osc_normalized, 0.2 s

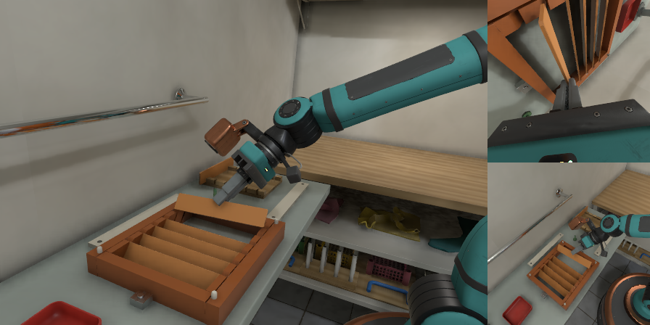R 482 239 73, 37 62 -69, -15 77 62, 3. Camera 96 704 345, 56 -77 -30, -80 -60 6

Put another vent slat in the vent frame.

[0.000, 0.028, -0.033, 0.000, 0.000, 0.000, 1.00]
